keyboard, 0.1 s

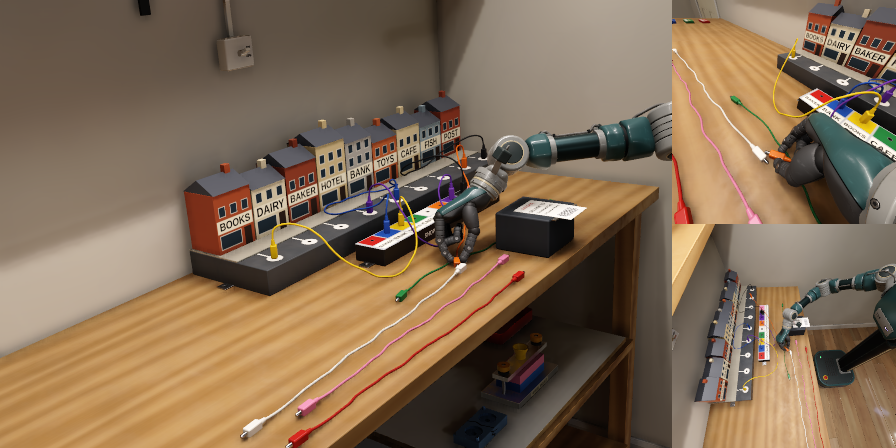R 182 536 1339, -6 86 -50, -99 0 12, 0, tips 16 36 123, 17 58 124, 7 44 66, -10 41 58, -21 40 53. Base. Camera 550, -3 32 95, 100 8 0

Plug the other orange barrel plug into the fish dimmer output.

> x1 ring 0 1 -1
